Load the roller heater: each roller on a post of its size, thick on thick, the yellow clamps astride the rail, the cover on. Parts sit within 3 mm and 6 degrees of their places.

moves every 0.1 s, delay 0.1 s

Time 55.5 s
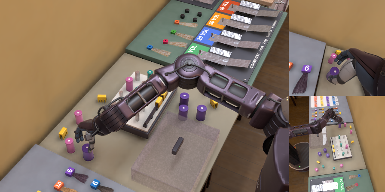C545 R449743436480597483436500577043t512511604i520567605m505567605r491534556l482533550e530687461

hold
hold
hold
hold
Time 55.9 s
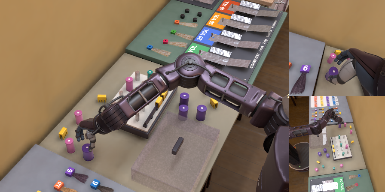C545 R449743437480597483436500577043t512511604i520567605m505567605r491534556l482533550e530687461

hold
R502502504
R502504508500501500500
R502507508
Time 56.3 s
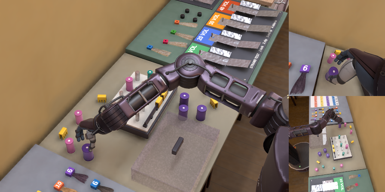C545 R449743437480597483436500577043t512511604i520567605m505567605r491534556l482533550e531687461

R501508504
R501506500
hold
hold
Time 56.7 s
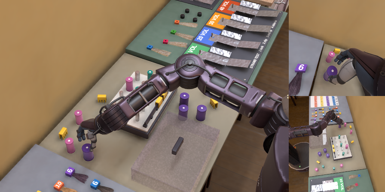C545 R450746439480597483437500577043t512511604i520567605m505567605r491534556l482533550e531689462

hold
R501505499501500500500
R501510499
R500515499
R500516499t500505500i500495500m501495500
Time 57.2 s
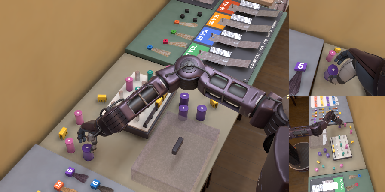C545 R450749439480597484437500577043t512511604i520567605m505567605r491534556l482533550e531690462

R501512499
R501506499t500505500i500495500m500495500
Rt500504500i500495500m500495500
Rt500504500i500495500m500495500
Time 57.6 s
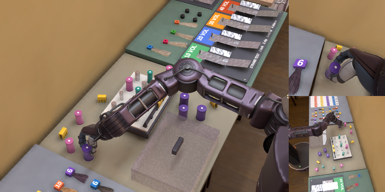C545 R450753439480597484437500577033t512516604i520562605m505562605r491534556l482533550e530692462

Rt500499500i500497500m500494500
Rt501505499m500498499l500500499
Rt501511498i499497499m500497498r500500498l501500498
R501496499t501517497i499495499m500496498
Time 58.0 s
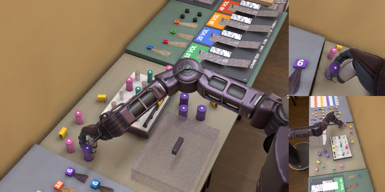C545 R450753439480597484437500577031t513516605i520560606m505559606r491534556l482533550e530693462

R501488500t501514497r500500497l501500498
R504480506500501500500t501514497i499492498m499493498l501500498
R509476518500503500500r500500498e511486513
R516475531500506500500r500500498l500500498e519483521
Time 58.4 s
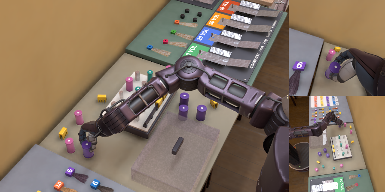C545 R451747442480597484438500578029t513518604i520560605m505560605r492534552l483533547e532689464

R520475542500507500500e524484526
R523474548500508500500r500500498l500500498e528485528
R524473551500509500500
R524473550500509500500r500500498l500501498
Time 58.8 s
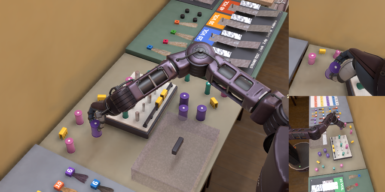C545 R458739457478597486445500583029t513518604i520560605m505559605r492534550l482533545e539685472

R524474550501509500500
R523477547501508499500
R521481543500507499500t500514497r500501499l500501499
R516488533500506500500
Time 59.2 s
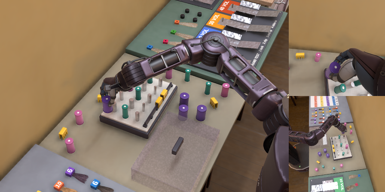C545 R466730476477597489454500589029t513518604i520560605m505559605r492534549l482534544e551682481

R510495521500504500500e512498507
R505499510
R502500503r500501499l500501500
hold
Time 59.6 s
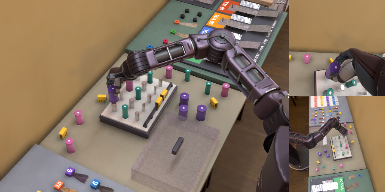C545 R470728484477597489459500591029t512518604i520560605m505559605r492534548l482534543e556681484

hold
R501505498
R501511498501500500500
R500514498
R500514499
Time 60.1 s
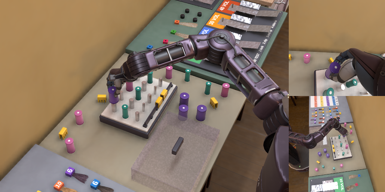C545 R470730484477597490459500591029t512518604i520560605m505559605r492535547l482535543e556682485

R500518499
R501521499
R501523499
R501520499
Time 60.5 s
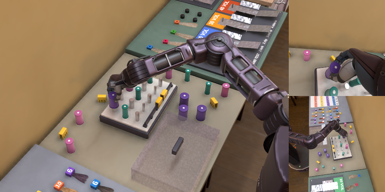C545 R469737484477597490459500591029t512518604i520560605m505559605r492535547l482535543e555685485

R501512499
R501504499
hold
hold
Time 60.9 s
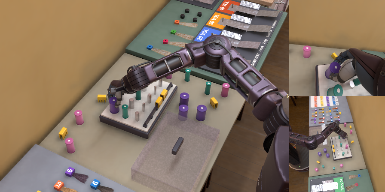C545 R470742484477597490459500591029t512518604i520560605m505559605r492535547l482535543e555688485

R501500499t501507499i500496499m500496499
Rt500501500i500499500m500499500
Rt500498500i500502500m500502500
R500497499t500496500i500504500m500505500
R500491499t500496500i500505500
R500484500i500503500e501491499
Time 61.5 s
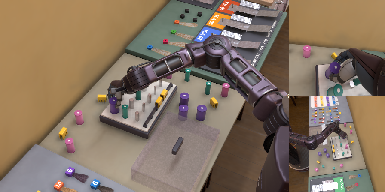C545 R470742484477597490459500591034t512515605i520562605m505562605r492535547l482535543e555688485

R498480504500503500500t500499500m500502500r500498502l501498502
R495481509500506500500t501507500i500495500m501495500r500498508l501497507
R490487516500511500500t501506500r500499508
R486495523500515500500t501506500i500495500m500495500
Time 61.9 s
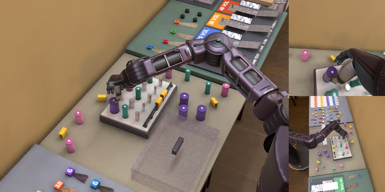C545 R469736486477597491462500592037t512514605i520564605m505564606r492533550l482533545e554685484

R484503527500518500500i500499500
R483510529500518501500t501507499i500497500m500496499r500500499l500501499
R483516530501518501500t500502500i500498500m500498500r499500500l500501500
R483523529501518501500t500506499i500496499m500496499r500500499l500500499
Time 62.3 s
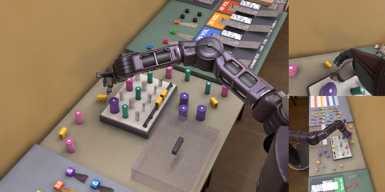C545 R462737498475597496485500599023t513522604i520559605m505557605r492534555l482533549e543688477

R487527521501514500500t499498500i501500500m500501500r500500501l500500501
R492528513501510500500i500501500
R497522506
R499514502500502501500
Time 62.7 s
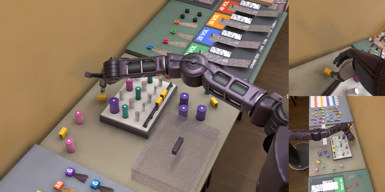C545 R457746505475597500501500600022t513522604i520557605m505557605r492534556l482533550e536695470

R500506500
hold
R501500499
hold
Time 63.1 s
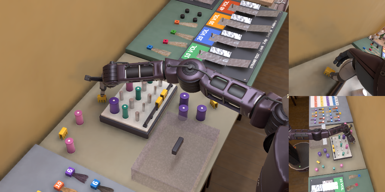C545 R457750506474597500503500600025t512521604i520558605m505558605r492534556l482533550e534698468

hold
R500504499
R500510499
R500515499
R500515499t500505500i500496500m500495500
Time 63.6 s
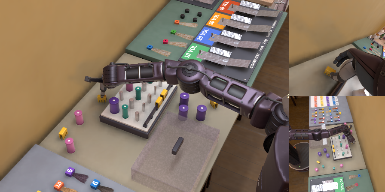C545 R457753506474597500503500600025t512521604i520558605m505558605r492534556l482533550e534700467

R501511499
R501506499i500496500m500495500
Rt500504500i500495500m500495500
Rm500495500
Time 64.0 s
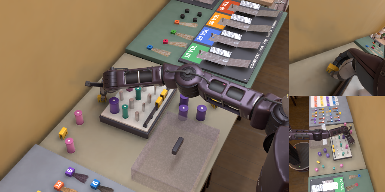C545 R456757506474597500503500600016t512525604i520554605m505553605r492534556l482533550e533702467

Rt500499500i500495500m500501500
Rt500502499i500499499m500499499
Rt501508498i499498499m500497498r500500499l500500499
R501495498t501514496i499496498m500494498r500500497l500500498
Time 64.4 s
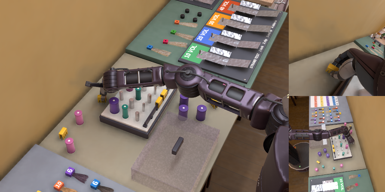C545 R457757506474597500503500600013t512525604i520551605m505551605r492534556l482533550e533702467

R501486498t501514496i499494499m500493498l501500498
R504473496500497501500i499494498l501500498
R509460493500493501500m499493497r500500498l501500498e521468522
R517454488500488502500r500500498
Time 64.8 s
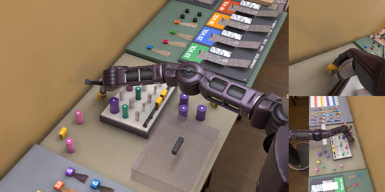C545 R457753506474597500502500600011t513527604i520551605m506551605r492534553l483533548e535699469

R524456483500484502500r500500498l500500498
R528465479500481502500
R528473478499479502500r500500498l500500498
R528480477499478502500
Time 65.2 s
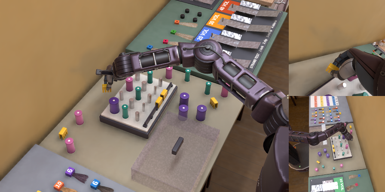C545 R464737500472596496483499599011t513527604i520551605m505550605r492533551l482533546e549687481

R528485477499478503500
R529489478499478503500r500501498l500501499e542500520
R529491478498478502500e540502517
R528493478498478502500e537505514
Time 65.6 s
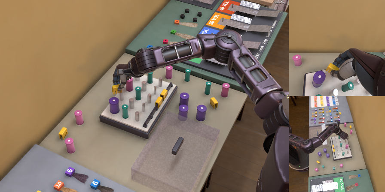C545 R475731492471595487457499590011t513527604i520551605m505550605r492534549l482533544e565686490

R527495478498479502500
R527496478498478502500
R528497478498478502500r499501499l500501499
R528500478498478502500
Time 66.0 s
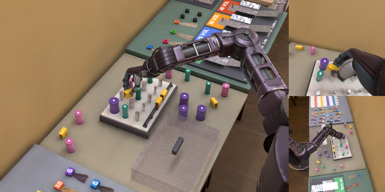C545 R485729484473594477433499574011t513527604i519551605m505550605r492534548l482534544e579688495

R527504478497479502500
R525510480497480501500
R523517481497482501500
R518521485498486501500
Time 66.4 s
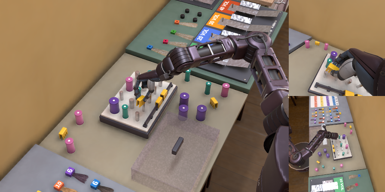C545 R496730476479592468415499553011t513527604i519551605m505550605r491535547l482535543e590693497

R510521491499491500500
R504515496
R501508498
hold
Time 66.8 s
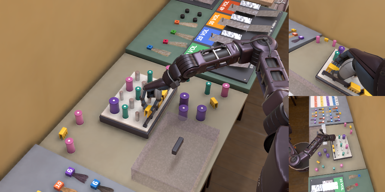C545 R501738472483592463409499541011t513527604i519551605m505550605r491535547l482535543e595697497

hold
hold
hold
R499500499
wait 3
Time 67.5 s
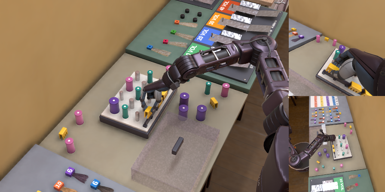C545 R501738472483592463409500541011t513527604i519551605m505550605r491535547l482535543e594697497

R500505498501501500500
R500510498503502501500
R501516497
R501518498
R501514500501500499500
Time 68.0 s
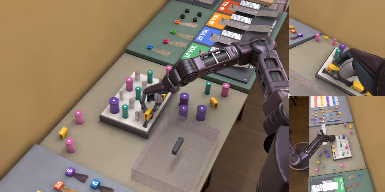C545 R501742471482592466410498543011t513527604i519551605m505550605r491535547l482535543e594697497

hold
R500503499504500498500
R499502497507500497500
R498502495510500495500
